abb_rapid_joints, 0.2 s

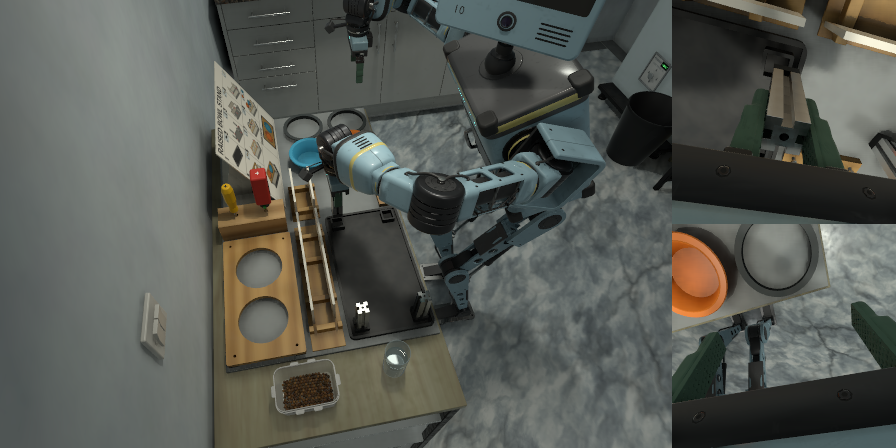R joints 126 67 -77 119 -76 106 -126, 414 -326 1054, 1 0 -100, 0 -100 0, 110. L joints 134 27 -109 93 105 -79 67, 532 125 955, 0 0 -100, 9 -100 0, 28. Torso joints 404. Base. Camera 600 867 1858, -5 -59 -81, -99 11 -2
T_ROB_R: MoveAbsJ [126.0,67.0,-77.3,118.6,-76.4,106.2,-126.1], vmax, fine, tool0;
T_ROB_R: g_MoveTo 110.0;
T_ROB_L: MoveAbsJ [133.9,27.0,-109.1,92.7,104.8,-78.5,66.7], vmax, fine, tool0;
T_ROB_L: g_MoveTo 27.7;
Set_torso [404.0];
Set_base [0.0,0.0,0.0];

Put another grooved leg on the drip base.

T_ROB_R: MoveAbsJ [125.9,67.0,-77.4,118.6,-76.5,106.1,-126.2], vmax, fine, tool0;
T_ROB_L: MoveAbsJ [132.2,28.4,-109.9,93.8,102.8,-77.0,66.0], vmax, fine, tool0;
T_ROB_L: g_MoveTo 0.1;
